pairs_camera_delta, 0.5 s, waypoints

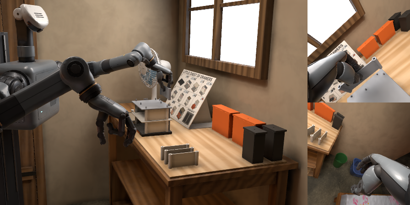R -110 105 943, -1 98 21, 100 3 -7, 50, tips 17 14 124, 27 80 125, 6 80 125, -13 40 67. L 58 -70 1672, 7 97 22, -98 11 -18, 0, tips 17 -40 123, 24 -54 125, 6 -53 124, -13 -42 57. Base. Camera 1262, 1 -98 -21

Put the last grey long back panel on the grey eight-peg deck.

R: position x=+1 y=+0 z=-1 grip=-1 thumb thumb_x=+0 thumb_y=+0 thumb_z=+0 index index_x=+0 index_y=+0 index_z=+0 middle middle_x=+0 middle_y=+0 middle_z=-1 ring ring_x=+0 ring_y=+0 ring_z=+0 | L: position x=-4 y=+13 z=+30 rotation rx=+0.4 ry=-4.3 rz=-0.5 grip=+1 thumb thumb_x=+3 thumb_y=-24 thumb_z=-11 index index_x=-1 index_y=+14 index_z=-6 middle middle_x=+0 middle_y=+12 middle_z=-6 ring ring_x=+0 ring_y=+1 ring_z=+0 | base forward=+0 left=+0 turn_left=+0.0
